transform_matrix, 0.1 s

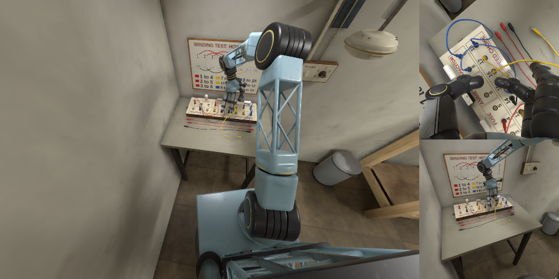R 786 -97 136, -21 -31 -93, -61 78 -13, 20, tips 0 -23 158, 30 93 177, 0 21 160, -30 125 157. Base. Camera 13 195 786, 58 -7 -81, -12 -99 0
matrix: -0.767 -0.607 -0.206 0.786 -0.536 0.784 -0.314 -0.097 0.352 -0.131 -0.927 0.136; gripper: 0.020; thumb: 0.000 -0.023 0.158; index: 0.030 0.093 0.177; middle: 0.000 0.021 0.160; ring: -0.030 0.125 0.157
base: 0.000 0.000 0.000

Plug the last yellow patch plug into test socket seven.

thumb: 0.000 -0.022 0.158; index: 0.030 0.087 0.179
